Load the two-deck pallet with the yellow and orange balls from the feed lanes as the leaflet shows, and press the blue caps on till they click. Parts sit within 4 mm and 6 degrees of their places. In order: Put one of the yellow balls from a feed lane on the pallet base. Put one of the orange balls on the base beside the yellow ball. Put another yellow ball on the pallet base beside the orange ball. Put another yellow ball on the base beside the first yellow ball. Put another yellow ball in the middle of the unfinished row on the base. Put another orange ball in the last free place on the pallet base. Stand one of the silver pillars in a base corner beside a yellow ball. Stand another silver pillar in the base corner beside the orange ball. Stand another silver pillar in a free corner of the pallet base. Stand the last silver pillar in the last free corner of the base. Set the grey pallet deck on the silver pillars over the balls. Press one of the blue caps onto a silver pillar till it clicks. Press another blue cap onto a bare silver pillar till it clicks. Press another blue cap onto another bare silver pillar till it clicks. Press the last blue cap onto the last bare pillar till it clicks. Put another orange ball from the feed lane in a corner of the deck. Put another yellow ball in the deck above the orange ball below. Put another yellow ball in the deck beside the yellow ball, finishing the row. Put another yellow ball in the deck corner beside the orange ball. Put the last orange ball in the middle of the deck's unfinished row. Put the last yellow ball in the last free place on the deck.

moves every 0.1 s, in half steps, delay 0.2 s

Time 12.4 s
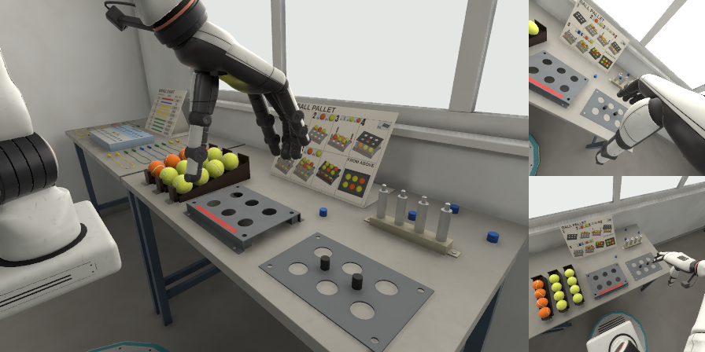C522 R488538363499600501578500563136t521485675i530648677m506649678r482650673l460647646e376456386

hold
B501497501
B503489504
B506478507
R503502497 B509467511
B512457514
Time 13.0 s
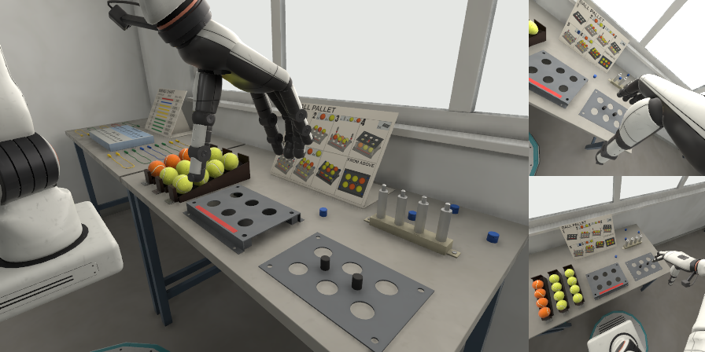C522 R490538362500600500577500564136t521484675i530648677m506649678r482650673l460647646e378456385

B515450516
B517444518
B518440521
B518439521
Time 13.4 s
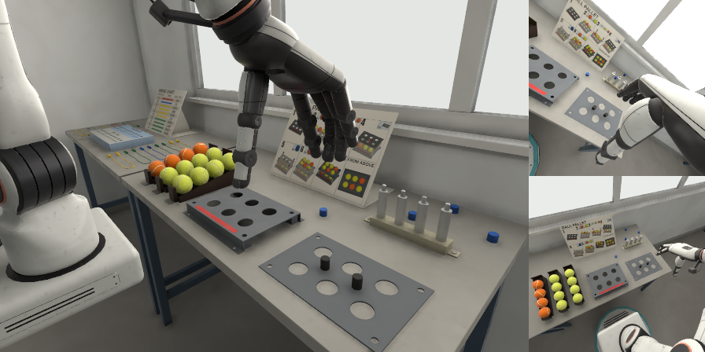C522 R511538355500600501574500567136t521484675i530648677m506649678r482650673l460647646e399456372

B518438521
B518440520
B516444519
B514451516
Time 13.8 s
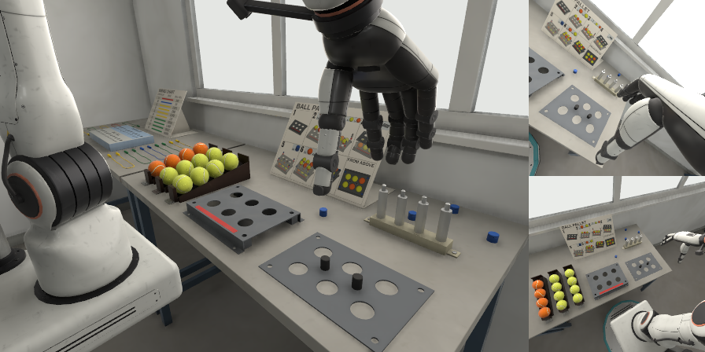C522 R536538349499600501569500572136t521484675i530648677m506649678r482650673l460647646e422456358

B512459513
B509469511
B506479508
B503490504
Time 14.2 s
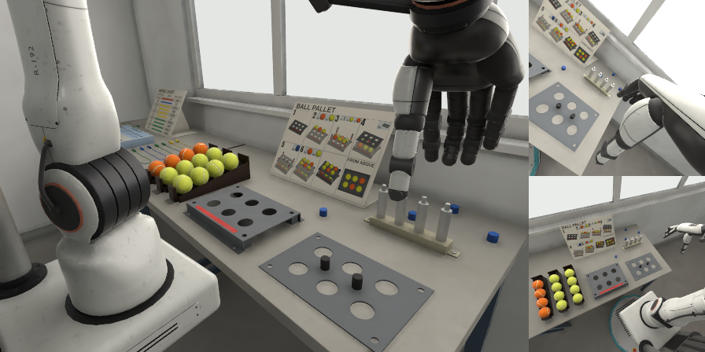C522 R553538345499600501566500575136t521484675i530648677m506649678r482650673l460647646e439456350

R497498501
hold
hold
hold
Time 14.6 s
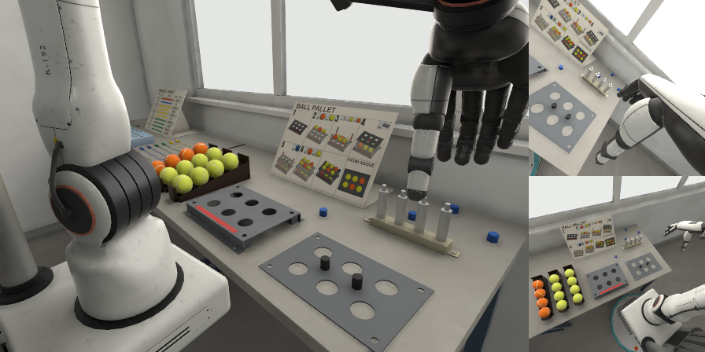C522 R555538345499600501566500575136t521484675i530648677m506649678r482650673l460647646e441456349

hold
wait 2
Ri498500500m500486500r500495501
Ri495500500m500451489r500467498l502482507
Ri493500499m502424457r502420471l506440504
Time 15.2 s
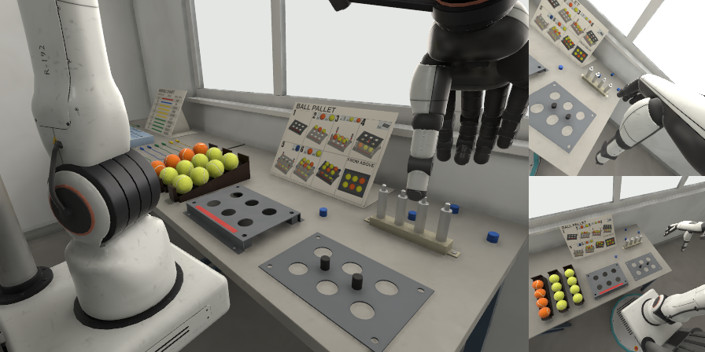C522 R555538345499600501566500575136t521485675i530648677m506648678r482650673l460647646e441456349

Ri494500499m503436437r503420436l510414471
Rm504470451r502454431l507436435
Rm501493478r501491459l503475442
Rm500498491r501500485l500501474
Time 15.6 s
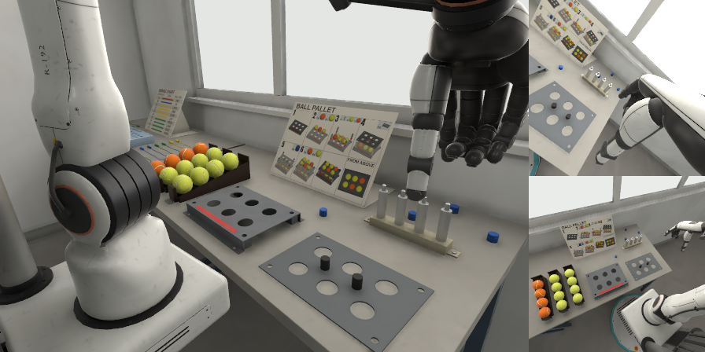C522 R555538345499600501566500575101t521484675i522648676m508565623r484560622l469564631e441456349

Rm500499493r501500494l501500495
Rm500500495l501500497
hold
hold
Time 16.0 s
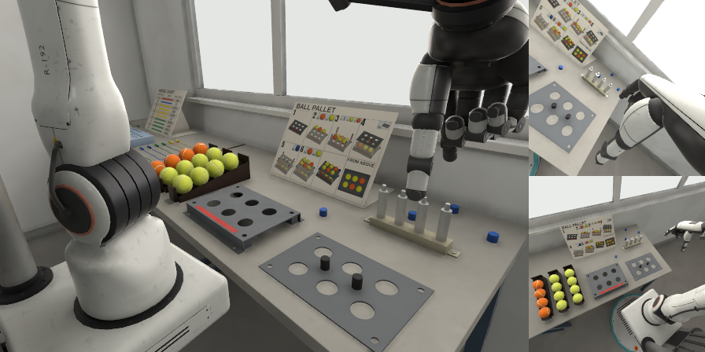C522 R555538345499600501566500575099t521484675i521648676m509561608r486557596l470555589e441456349

R493494512500496500500t500503501i500490502l500501498
R486490527500492500500t500508501i500485502
R475492548500488500500t500511501i500483501
R464500565500484500500t500512500i500487500
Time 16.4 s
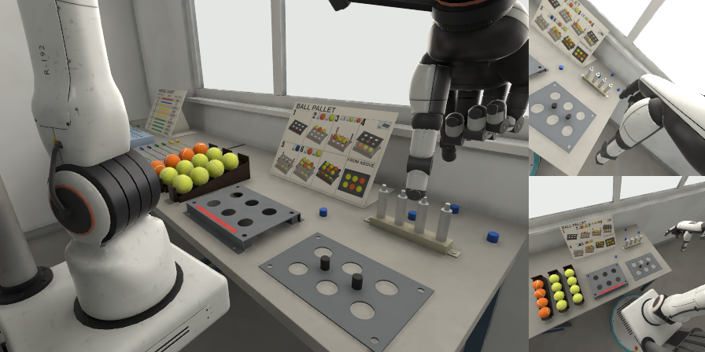C522 R554537347499600501564500577094t522486676i521641677m509562605r486557594l470555585e440456350

R456506579500480500500t500512500i500489500
R451510590500476500500t500512500i500494500
R451514594502476501500t500502500
R451516594502476501500t500509500i500489500m500500498r500500498l501500499
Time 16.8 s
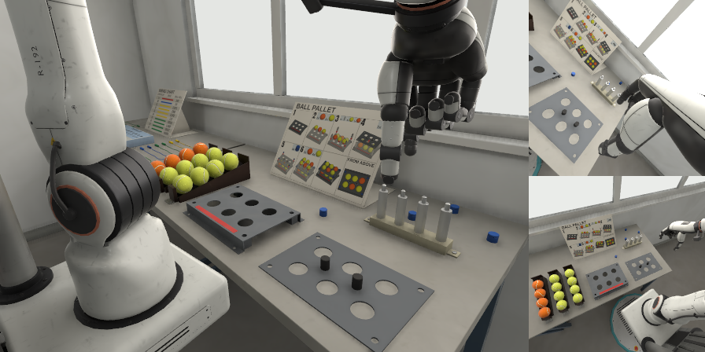C522 R546538362499600500553501585069t522503677i522623678m509562605r486557594l470555585e432456351

R448518595502474501500t500502500i500499500m501500500r499500500l501500500
R448518595504474500500t500505500m500500501
R451520594504476500500m500500501r500500501l500500501
R451520594503476502500
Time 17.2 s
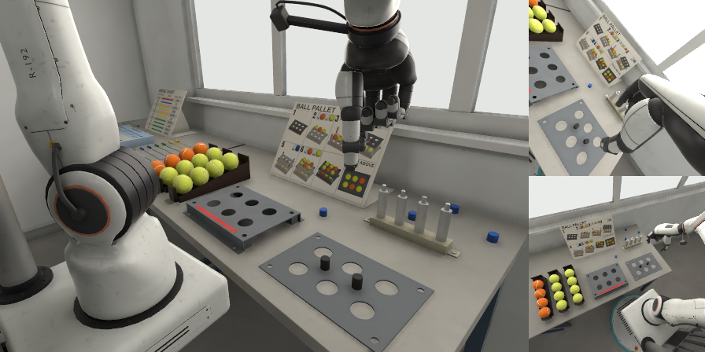C522 R536541380499600498539502592058t522510677i521616678m509562604r486557593l470555584e427457350

R450520596503474502500
R450520596504476500500
R449520593504476500500
R449522593503476499500
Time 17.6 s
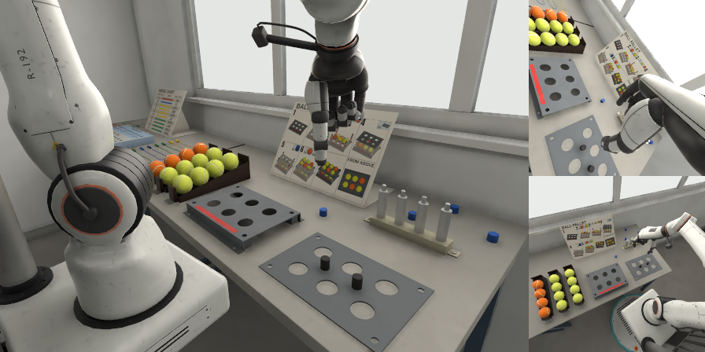C522 R523546403499600499518501598059t522511677i521621678m509562606r486557594l470555585e426457346

R451520594504476500500
R448520595504474500500
R449520593504474500500
R451520594504476500500
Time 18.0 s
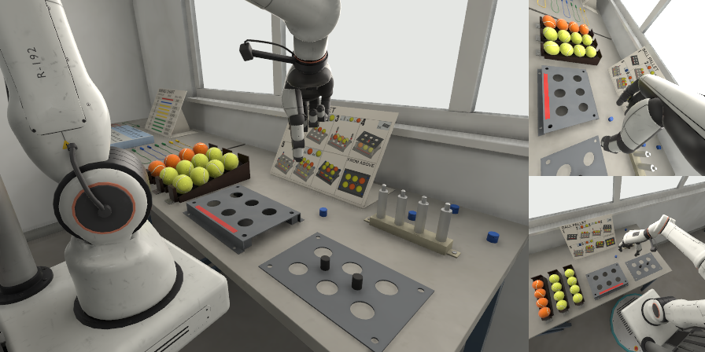C522 R512551423499600498499502600059t522511677i521621678m509562606r486557594l470555585e431456346

R451520594503478502500
R450520596503476502500
R450520591504476500500
R449522593504476500500
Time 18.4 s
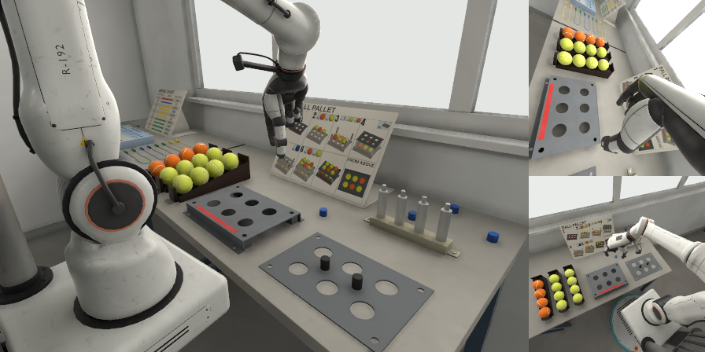C522 R500556444499600497481502598059t522511677i521621678m509562606r486557594l470555585e440456351

R449520593506476501500
R450520596506474501500
R452522593504476500500
R449524593504476500500
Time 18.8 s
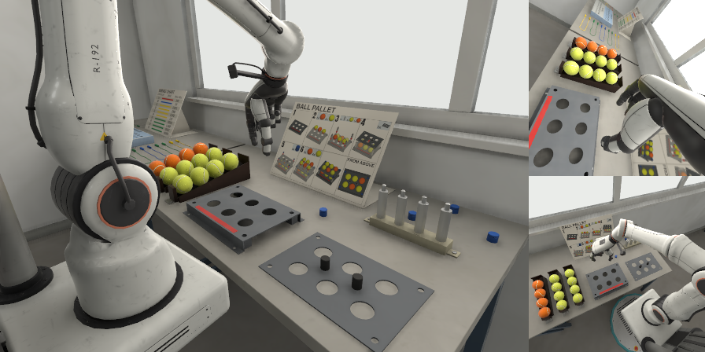C522 R489561464500600498462502593059t522511677i521621678m509562606r486557594l470555585e449457363

R449524593504476500500
R452526593503476502500
R452528593503476502500
R451530590504476500500
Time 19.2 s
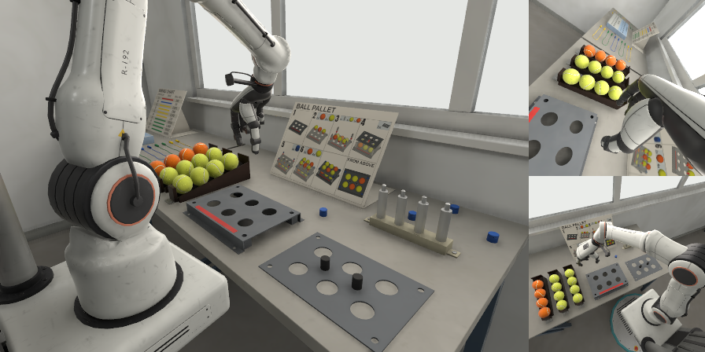C522 R479565482500600498448502585059t522511677i521621678m509562606r486557594l470555585e453461375

R453534586504478500500
R457538581503478502500
R463542571503480502500
R470544556504484500500
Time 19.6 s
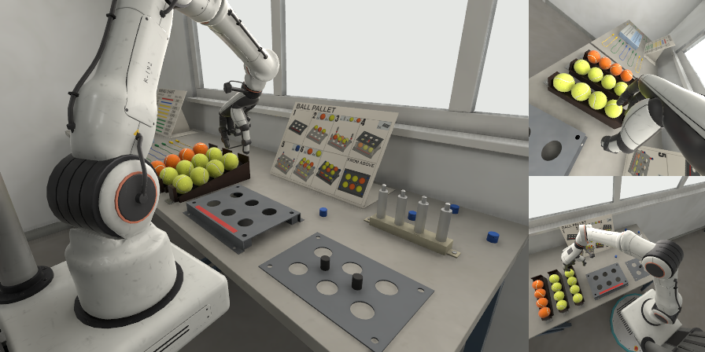C522 R467573504500600497431502573059t522511677i521621678m509562606r486557594l470555585e458472398

R478544538506488501500
R488540523504494500500
R496532510503498502500
R500522500
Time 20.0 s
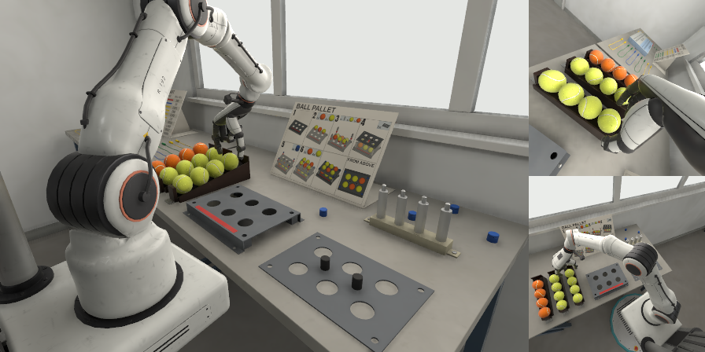C522 R461583515500600498423501564059t522511677i521621678m509562606r486557594l470555585e459481408

R502510497503500499500
hold
hold
hold
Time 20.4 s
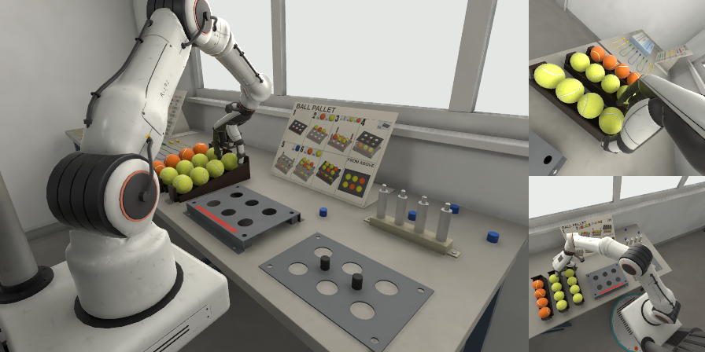C522 R461588516500600499423500564059t522511677i521621678m509562606r486557594l470555585e459482409

hold
hold
R500496496
hold
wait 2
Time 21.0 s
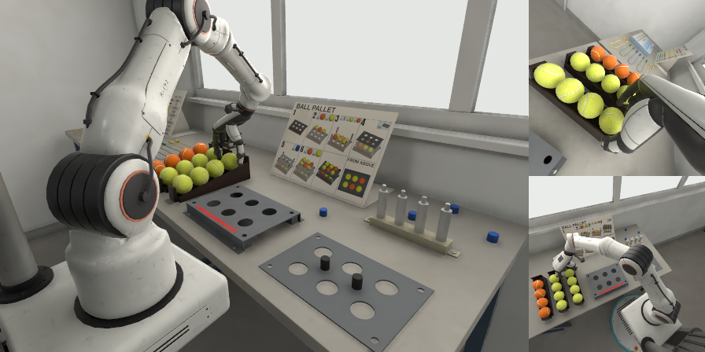C522 R461587516500600499423500564059t522511677i521621678m509562606r486557594l470555585e459482409

R501498494
R501498491t500503500i500496500
R500496493t500509500i500491500
Rt500512500i500487500
Rt500511500i500488500
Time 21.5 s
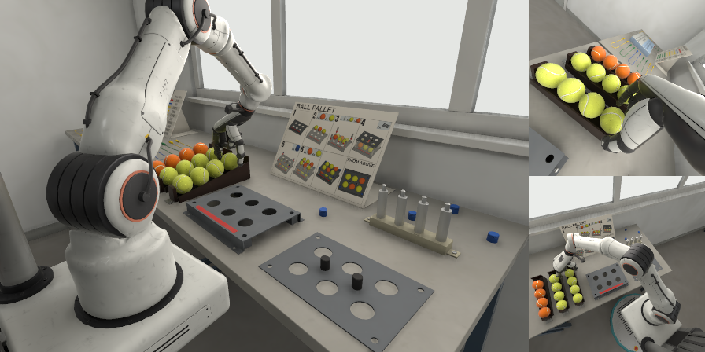C522 R461587515500600500423500564053t522515677i522616678m509562606r486557594l470555585e459481409

Rt500510500i500490500
Rt500497500i500496500
Rt500501500i500498500m500500499r500500499l500500499
Rt500505499i501495499m500500496r500501497l500501497
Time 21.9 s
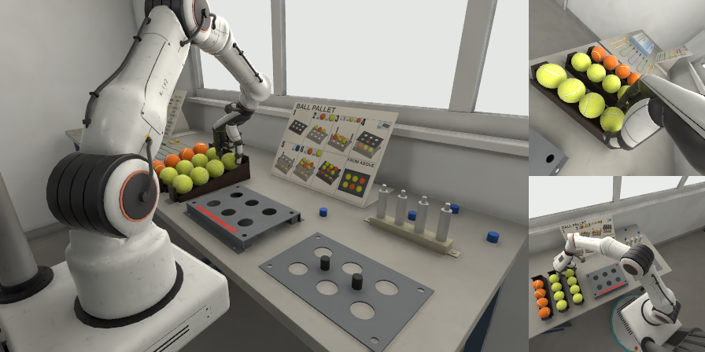C522 R461587515500600499423500564040t522523677i521606678m509562605r486557594l470555585e459481409

R500496496t500510499i501492499m500499495r500500496l501501496
R500484496m500500495r500500496l501501496
R504468490500498500500t500511499i500489499m500500495r500500496l501501496
R512462470500494500500t501511499m500500496r500500496l501501497
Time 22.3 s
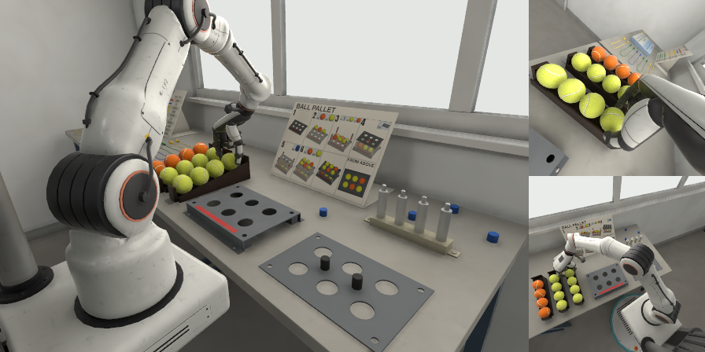C522 R461586515500600499423500564038t522524677i522605678m509561600r486557590l470557581e459481408

R525466445500492500500t501512499m500500496r500501496l501501497
R535476421500490500500m500500496r500501496l500501497
R541488408499486502500m500500496r500501496l500501497
R543498400497484501500t500510498i502489498m500500496r499501496l500501497
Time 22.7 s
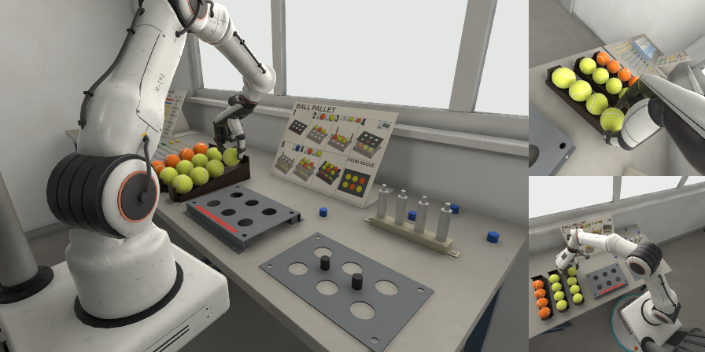C522 R466580504500600500419500559036t522526677i521604678m509562594r486558585l470558576e460475400

R544502398497484501500
R543506400497486501500m500502498r499502498l500501498
R545508401496486500500
R544510403494484501500
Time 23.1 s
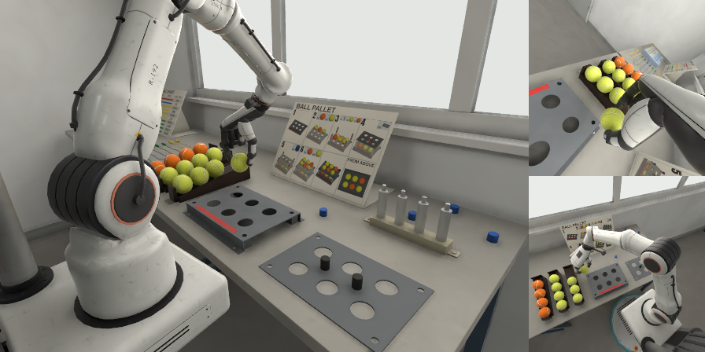C522 R475580483500600502413499550035t521527676i522602678m509562590r486559581l469559573e462469390

R542512402494484501500m500501499r500501499
R543512400496484500500
R543514400496486500500
R542516406496486500500
